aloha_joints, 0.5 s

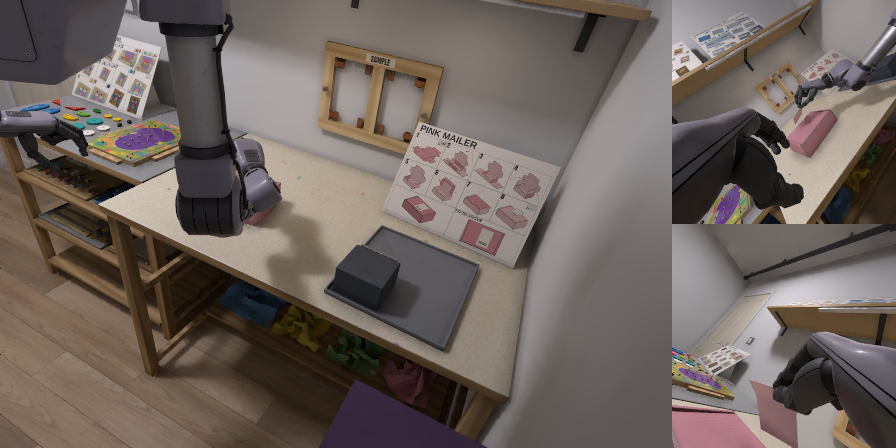R joints -10 4 72 -33 41 35, 483 -204 178, 78 35 -51, 49 16 86, 0, tips 15 40 124, 21 50 126, 5 51 125, -12 43 56, -28 40 50. L joints -25 21 108 -102 49 105, 329 138 217, 25 -34 -91, -53 73 -42, 52, tips 15 -14 125, 23 -80 126, 5 -81 126, -11 -40 66, -27 -38 60. Torso joints 727. Base. Camera -529 -363 676, 82 -12 -56, -6 -99 12
[-0.434, 0.366, 1.893, -1.773, 0.860, 1.840, 0.54, 0.015, -0.014, 0.125, 0.023, -0.080, 0.126, 0.005, -0.081, 0.126, -0.011, -0.040, 0.066, -0.027, -0.038, 0.060, -0.177, 0.065, 1.261, -0.578, 0.710, 0.618, 0.00, 0.015, 0.040, 0.124, 0.021, 0.050, 0.126, 0.005, 0.051, 0.125, -0.012, 0.043, 0.056, -0.028, 0.040, 0.050, 0.727, 0.000, 0.000, 0.000]

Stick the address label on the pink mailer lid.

[-0.434, 0.367, 1.893, -1.772, 0.860, 1.839, 0.54, 0.015, -0.014, 0.125, 0.023, -0.080, 0.126, 0.005, -0.081, 0.126, -0.011, -0.040, 0.066, -0.027, -0.038, 0.059, -0.178, 0.064, 1.261, -0.577, 0.709, 0.616, 0.00, 0.018, 0.055, 0.118, 0.021, 0.046, 0.124, 0.005, 0.047, 0.123, -0.012, 0.042, 0.056, -0.027, 0.039, 0.051, 0.727, 0.004, 0.014, -0.038]
